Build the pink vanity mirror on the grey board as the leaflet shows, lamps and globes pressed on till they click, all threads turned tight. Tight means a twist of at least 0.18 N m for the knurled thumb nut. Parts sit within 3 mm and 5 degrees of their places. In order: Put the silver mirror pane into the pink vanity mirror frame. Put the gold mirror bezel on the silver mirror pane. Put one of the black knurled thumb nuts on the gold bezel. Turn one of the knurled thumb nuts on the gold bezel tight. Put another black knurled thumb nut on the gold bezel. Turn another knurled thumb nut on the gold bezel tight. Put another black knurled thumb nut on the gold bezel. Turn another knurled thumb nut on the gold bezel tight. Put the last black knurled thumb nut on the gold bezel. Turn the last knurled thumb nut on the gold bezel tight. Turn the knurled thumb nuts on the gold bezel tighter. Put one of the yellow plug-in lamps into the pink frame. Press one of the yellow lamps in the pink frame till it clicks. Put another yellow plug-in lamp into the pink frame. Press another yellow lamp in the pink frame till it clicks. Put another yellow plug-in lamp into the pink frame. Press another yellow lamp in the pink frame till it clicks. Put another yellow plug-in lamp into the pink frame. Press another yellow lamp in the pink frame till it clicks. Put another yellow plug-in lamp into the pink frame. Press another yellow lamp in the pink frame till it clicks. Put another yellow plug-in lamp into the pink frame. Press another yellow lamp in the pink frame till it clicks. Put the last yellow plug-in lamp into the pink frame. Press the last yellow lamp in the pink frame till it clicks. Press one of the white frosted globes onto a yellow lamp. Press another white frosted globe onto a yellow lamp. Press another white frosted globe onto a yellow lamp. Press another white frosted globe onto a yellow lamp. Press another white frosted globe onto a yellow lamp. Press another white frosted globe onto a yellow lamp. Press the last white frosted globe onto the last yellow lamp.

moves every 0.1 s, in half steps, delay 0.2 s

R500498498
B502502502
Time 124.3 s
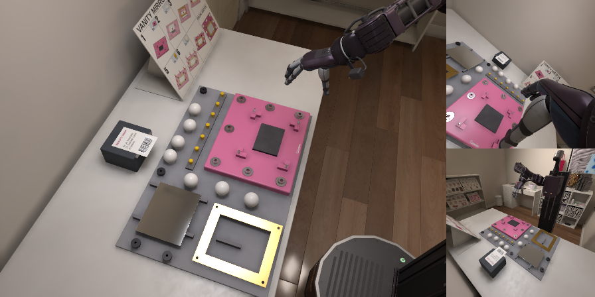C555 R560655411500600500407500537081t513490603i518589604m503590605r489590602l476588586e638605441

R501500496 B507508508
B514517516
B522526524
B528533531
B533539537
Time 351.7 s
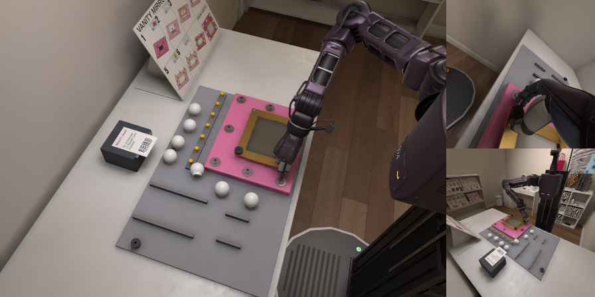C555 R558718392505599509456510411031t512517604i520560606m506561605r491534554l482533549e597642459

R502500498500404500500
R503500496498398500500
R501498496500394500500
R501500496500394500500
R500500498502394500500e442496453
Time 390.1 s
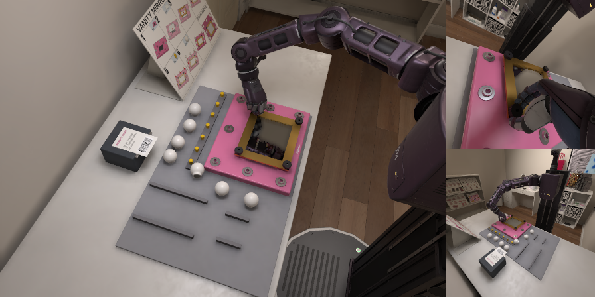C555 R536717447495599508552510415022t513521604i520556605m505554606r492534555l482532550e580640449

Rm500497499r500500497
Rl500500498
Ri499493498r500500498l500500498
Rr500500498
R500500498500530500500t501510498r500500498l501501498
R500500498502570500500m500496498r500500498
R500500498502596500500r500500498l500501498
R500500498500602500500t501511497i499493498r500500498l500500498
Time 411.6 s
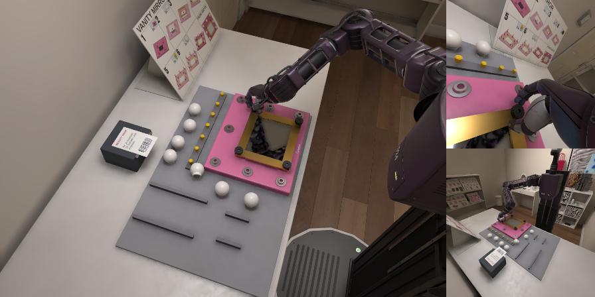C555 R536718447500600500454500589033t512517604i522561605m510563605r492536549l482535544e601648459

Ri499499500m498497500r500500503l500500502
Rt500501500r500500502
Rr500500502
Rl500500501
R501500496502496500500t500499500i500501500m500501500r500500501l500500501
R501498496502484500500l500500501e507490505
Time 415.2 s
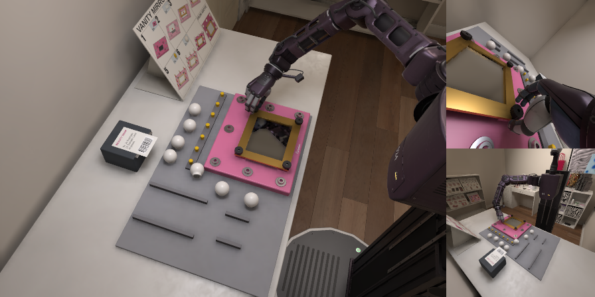C555 R537718447483597482433475430033t512516604i520562605m506562605r492533556l482533550e601632461

hold
hold
hold
hold
R502498498t500502500i500497500m500498500
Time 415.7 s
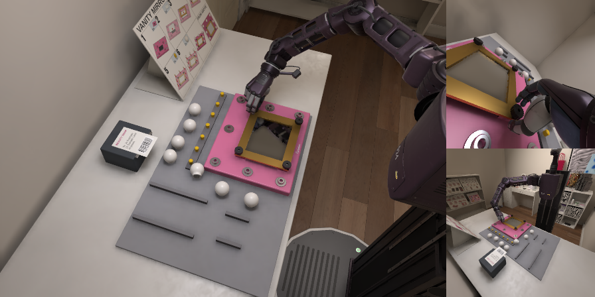C555 R537718447484597479442474423033t512516604i520562605m506562605r492533556l482533550e601638461

R504498501t501505500
Rt502516497i499492499m499492498r500500498l500500499e510504502
R500498498t500504500i500495500m500495500r500501500l500500501
Rt500502500i500495500m500496500
Rt500507498i499496499m500496499r500501500l501500500
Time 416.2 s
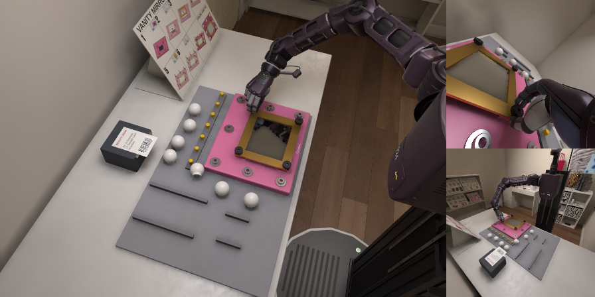C555 R537718448484597479442474423022t513524604i520557605m505558605r492533555l482533549e602638461

Rt502522492i498490497m499491496r500500497l500500498
Rt504534484i498485494m499485493l501500498
Ri498485494l501500498
R500498498500502500500t503532485i498483494m500484493r500500498l501500498
R501498496500514500500i497482493m500483493r500500498e523502506
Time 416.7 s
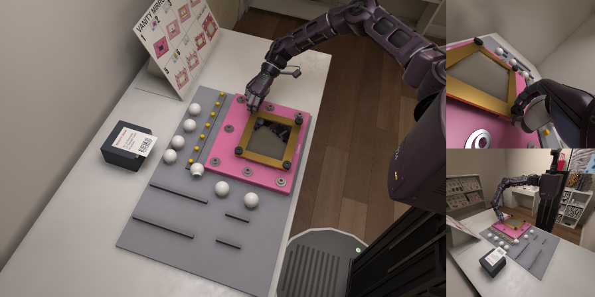C555 R537718448484597479442474423018t514525603i520555605m505557605r492534553l482533548e602638461

R501498496500526500500r500500498l500500498
R503498496500532500500r500500498l500500498e543506512
R501498496500534502500
R500498498500536502500t506532485i498483494r500500498l500500498
R500498498500534500500
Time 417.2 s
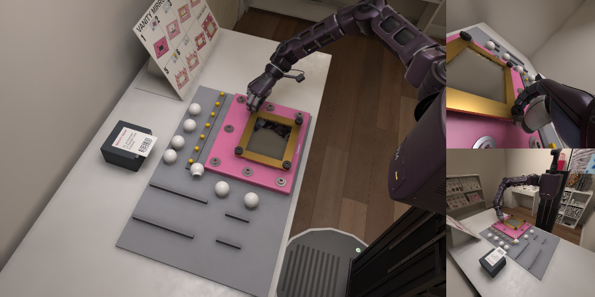C555 R537718448481597483428475435018t510525603i520555605m505557605r492534550l482533546e608638463

R498498498500534500500
R498498498500532502500t511531484i497485494m499482491r500501499l500501499
R498498500500522502500
Rt514532484
hold
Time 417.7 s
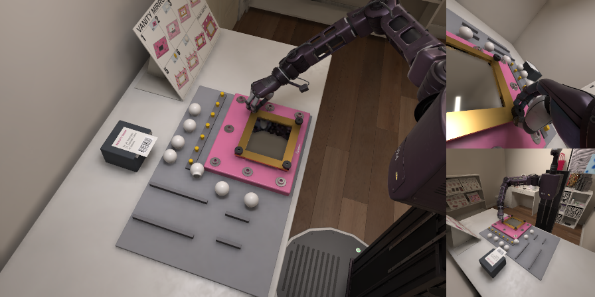C555 R537718447477597489413474459016t506526603i522552604m506557605r492534548l482534544e616638465

Rt515532485m499481491r499501499l500501499
R498498500500504500500
R498498500500516500500t516532484
R498498498500528500500
R500498498500522500500t516533483i495486494m496481490
hold
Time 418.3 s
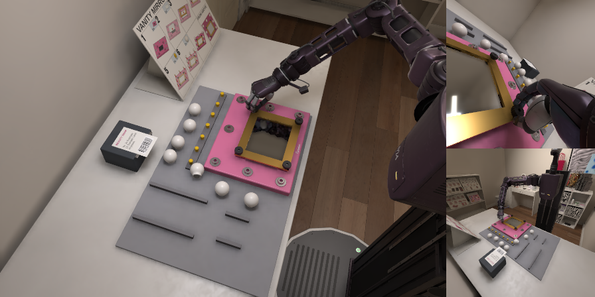C555 R537718447476597491410474464016t507526603i522552604m508557605r491536547l482535543e618639465

Rt518533482i495485494
hold
R498498502500504502500
R498498500500512502500t517533482m501482491
R498498500500518500500
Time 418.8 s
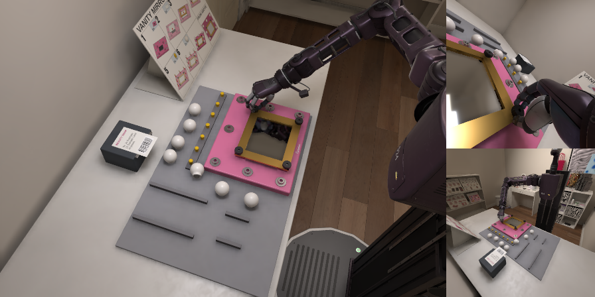C555 R537718447476597493407475472017t509526603i521553605m504557605r491536547l482535543e620640465

R500498500498516500500
hold
hold
R498498498500512502500
R498498498500520502500
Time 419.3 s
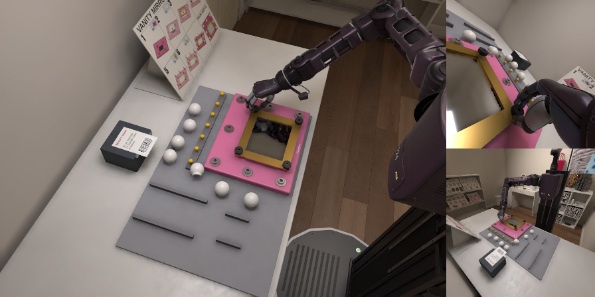C555 R537718447475597495405475481017t510526603i521554605m507557605r491536547l482535543e622641465

R500498498500516500500
Ri496482492m497480490
Rt508529485i496483493
Rt492511496i499488496m499486495
R507498503t491505500m502489496r500501500
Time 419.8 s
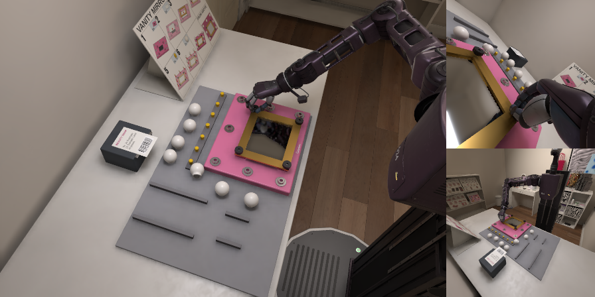C555 R537718447475597497404474489000t526545595i519547603m505551603r491536547l482535543e623643465

R504498499500500500500t492505499
Rt492508496i498487495m500486493
Rt492510495
Rt492510495
Ri501487494m497488494
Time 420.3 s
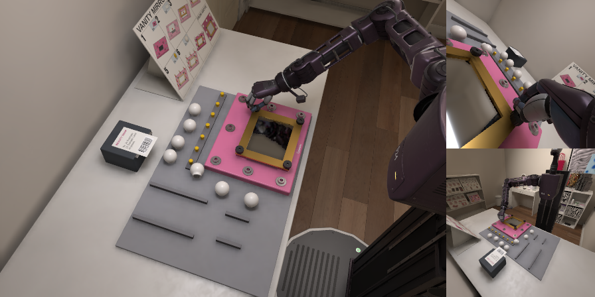C555 R536718447474597497404474490000t526550595i518545603m507547603r491536547l482535543e622643465

Ri501488494
Rm498488494
Rt497506496i502489494m499490495
Rt494492504i502499498m499499499r500500501l501499502
Rt491472509i503512500m500513501r500498505l500499503
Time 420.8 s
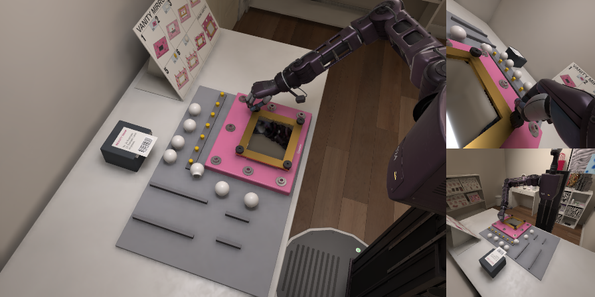C555 R536718447474597497404474490000t523551595i515544603m505545603r491536547l482535543e622643465

Rt491462510i503521502m501519502l501498506
Ri502521502m501519501
Rt490468505i502513501m501510501l500500503
Rt488471502i502504500m500503500r500500502l500500502
Rt489481498
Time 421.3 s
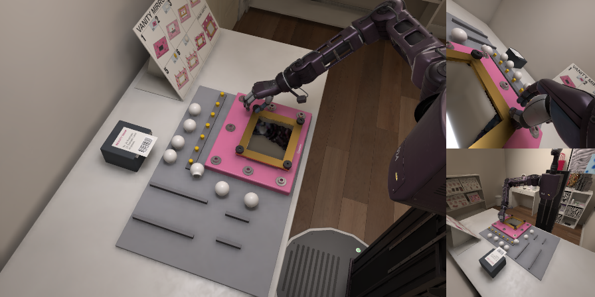C555 R536717446474597497404474490024t521528603i517564605m505564605r491534552l482533548e622643465

Rt490485498
Ri501499501r500500502
Rt495492499
Rt496494500i501499501
Rt497496500
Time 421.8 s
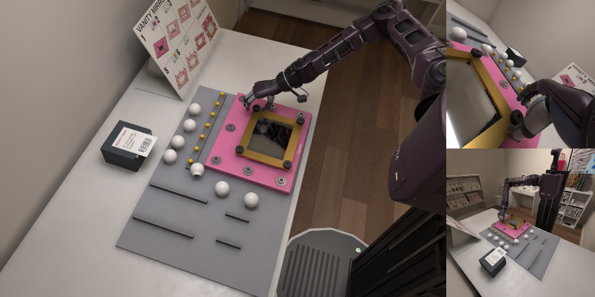C555 R537717446475597497404474490044t510509603i520566605m505565605r491534555l482533550e623642465

Rt497496501
Rt498497501
Rt498497501
Rt499498501
hold
Rt499499500
Rt499499500
Rt500499500
Rt500500501
hold
Rt501501500
Rt501501500
R500502500
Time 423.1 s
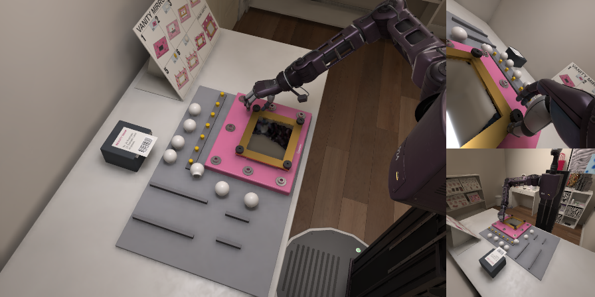C555 R537717447475597497404475490041t511512605i520565606m505565605r491534555l482533550e623642465

R506490503t501502500
R509486504502500502500
R510502502
R506516499
R500514498
hold
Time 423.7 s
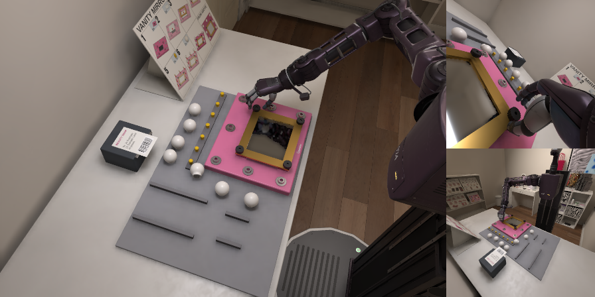C555 R539716448474597498404474490039t512514605i520565606m505565605r491534555l482533550e625641465

Rt501499500
hold
R498498498
R500480498500496500500
R503466496500490500500t501501500i500498499m500499500
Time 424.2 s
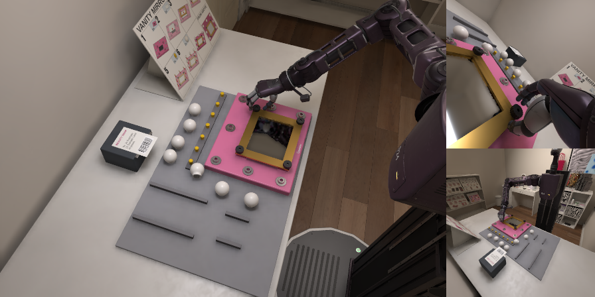C555 R539717448474597498404474490038t512515604i520565606m505565605r491534555l482533550e625642465

R512472492500476500500t500508499i499495499m500496499r500500499l500500499
R518484491502466500500t500501500i500499500m500499500r500499500l500500501
R520494493502464498500
R520498493502462498500l500500501
R520498491502462498500
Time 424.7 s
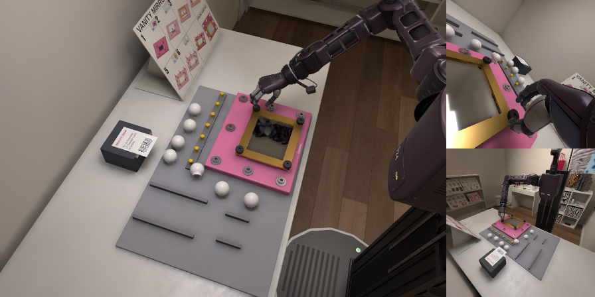C555 R542712447475597494408474472032t513518604i520562605m505563605r492534555l482533550e625635466

R522498490502462498500
R522500492502462498500
R522500492503462496500
R522500492503462496500e498508502
R520498491502462498500e498512502
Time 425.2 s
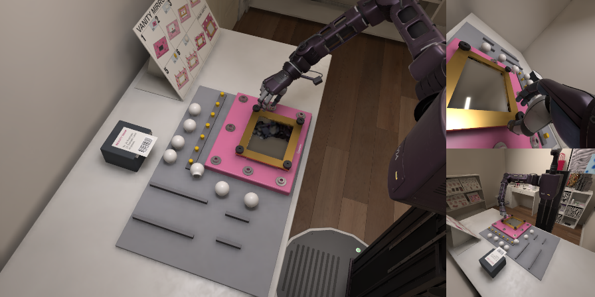C555 R547712445479597488423476441036t513515604i520563605m505564605r492533555l482533551e621629466

R520500491502464498500e496508501
R520498490502462498500e490504500
R520498490502462498500e490506500
R520498491502462498500
R520500491502462498500
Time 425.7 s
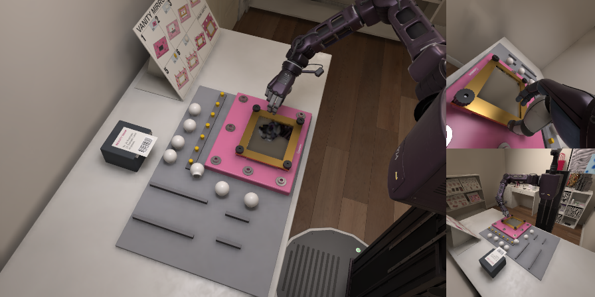C555 R553712443486598484447479418036t513515604i520563605m505564605r492533555l482533551e619631465

R520498490502464498500
R520498490502464498500
R520498491502462498500
R520500490504462499500
R520500490504462499500
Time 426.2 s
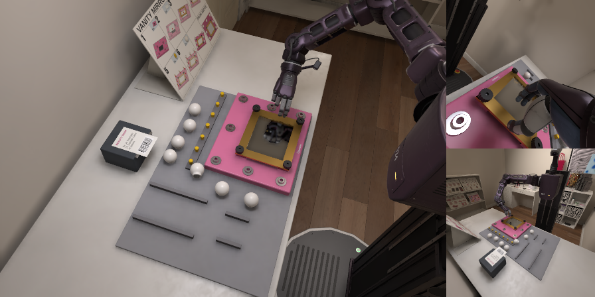C555 R559711441492598482478481404036t513515604i520563605m505564605r492533555l482533551e615631465

R520498490502462498500
R520498490502462498500
R520498490502462498500
R520498491502464498500
R520500490502464498500
